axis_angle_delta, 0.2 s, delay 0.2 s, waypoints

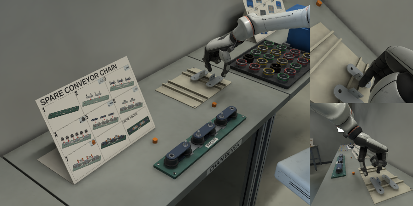R 671 82 90, 5 -16 -99, 95 30 0, 30, tips 21 31 176, 22 102 178, 9 62 105, -14 57 94, -30 55 85. Base. Camera -556 1233 968, 70 -47 -54, -54 -84 3

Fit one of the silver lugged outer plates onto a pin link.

position: 2.1 -1.2 -1.0; rotation: -0.36 -0.82 -0.44 0.9; gripper: 3.0; thumb: 0.1 0.0 0.0; index: 0.0 0.0 0.0; middle: 0.0 0.0 0.0; ring: 0.0 0.0 -0.1; little: 0.0 0.0 0.0
base: 0.0 -0.1 0.0
